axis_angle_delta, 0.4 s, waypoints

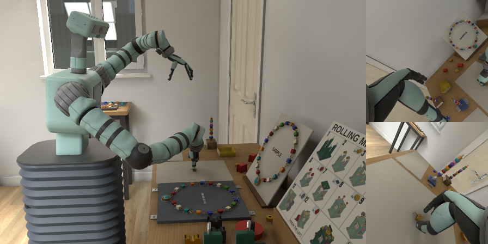R 503 -39 27, 0 0 -100, 23 97 0, 13, tips 13 21 104, 13 57 105, 5 37 62. L 457 135 392, 0 0 -100, -100 0 0, 81, tips 13 10 103, 18 -89 104, 3 -90 105. Base. Camera 352 -1386 567, 7 97 -24, 100 -8 -1

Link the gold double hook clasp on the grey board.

right position: 0.1 0.1 -1.3; gripper: 1.3; thumb: 0.0 -0.1 0.0; index: 0.0 0.0 0.0; middle: 0.0 0.0 0.0
left position: 0.0 0.0 0.0
base: 0.0 0.0 0.0
